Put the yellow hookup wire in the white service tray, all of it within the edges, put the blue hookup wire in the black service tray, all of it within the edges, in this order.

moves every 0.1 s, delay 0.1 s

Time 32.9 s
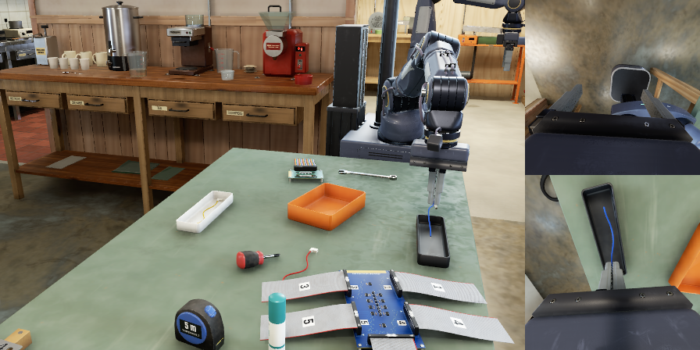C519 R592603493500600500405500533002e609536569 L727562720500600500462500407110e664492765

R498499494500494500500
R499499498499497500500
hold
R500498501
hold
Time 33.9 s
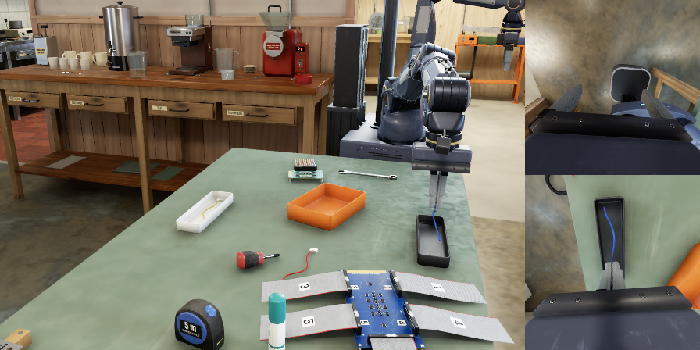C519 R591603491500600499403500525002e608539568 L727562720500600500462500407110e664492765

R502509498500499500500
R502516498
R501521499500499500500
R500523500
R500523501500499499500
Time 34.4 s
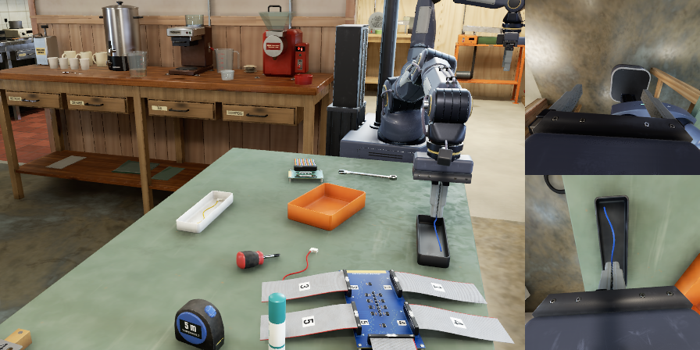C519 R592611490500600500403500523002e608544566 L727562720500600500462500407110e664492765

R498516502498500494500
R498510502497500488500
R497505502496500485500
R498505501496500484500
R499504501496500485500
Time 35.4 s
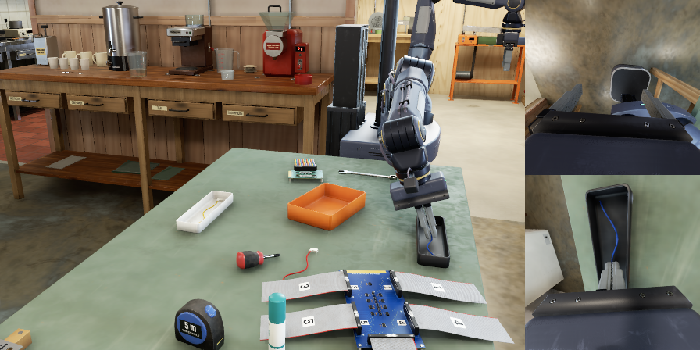C519 R591621490534594492409535521001e595546567 L727562720500600500462500407110e664492765

hold
hold
hold
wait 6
R498493502
R496486502
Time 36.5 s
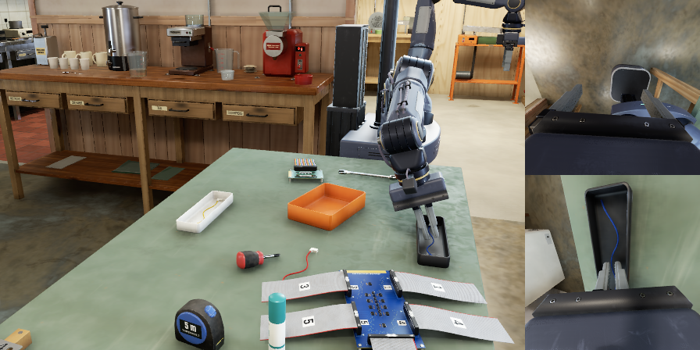C519 R591621490534594492409535522009e595546567 L727562720500600500462500407110e664492765

R493478503500500501500
R491472505500500503540
R492468508502500508540
R494467511503500513540
R497467514504500515540
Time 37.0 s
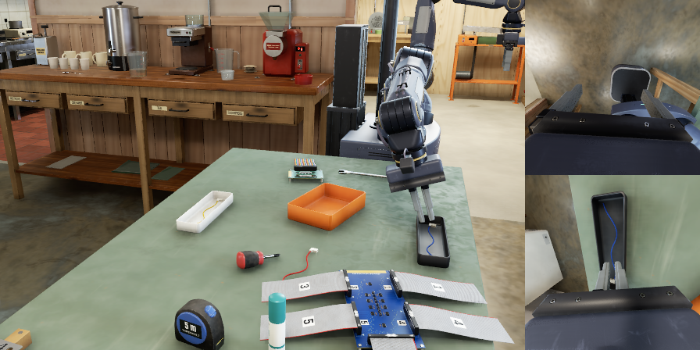C519 R588610492529595493407530522009e596540569 L727562720500600500462500407110e664492765

R498469516504500515540
R499473515503500513539
R500478513503500511500
R501485510502500508500
R501491507501500505500
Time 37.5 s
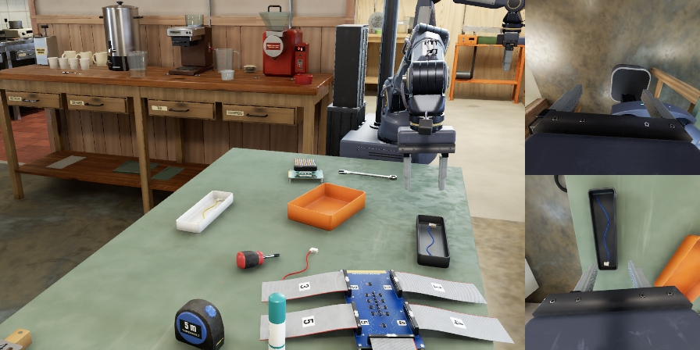C519 R587595498505600498403505523060e605527574 L727562720500600500462500407110e664492765

R500495504
R500497502501500501500
hold
hold
hold
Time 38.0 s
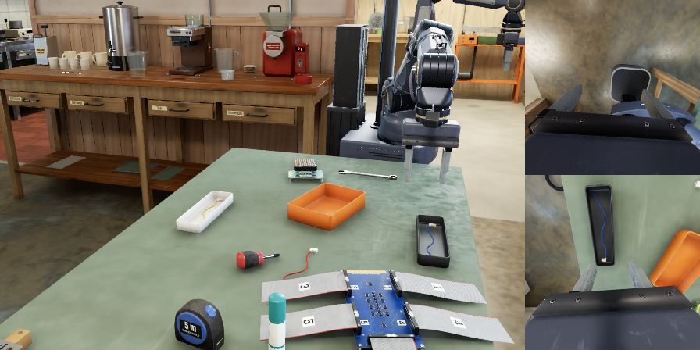C519 R587593500500600500403500523060e607525575 L727562720500600500462500407110e664492765

hold
R499499501
hold
hold
hold
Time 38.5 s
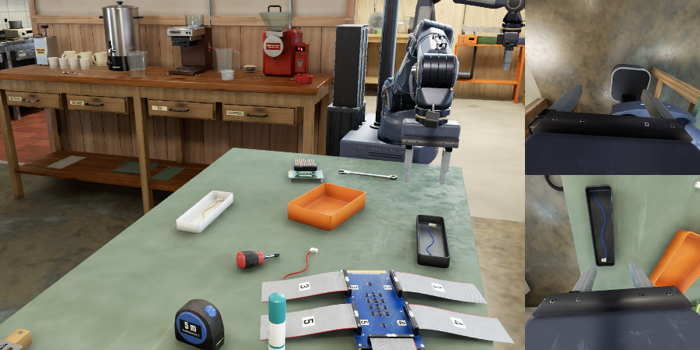C519 R587593500500600500403500523060e607525575 L727562720500600500462500407110e664492765

hold
hold
hold
hold
hold
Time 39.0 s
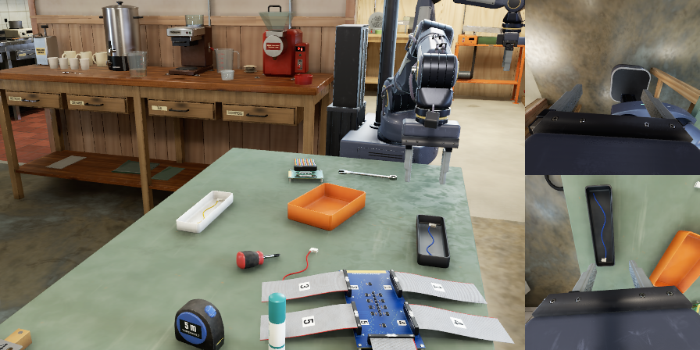C519 R587593500500600500403500523060e607525575 L727562720500600500462500407110e664492765

done
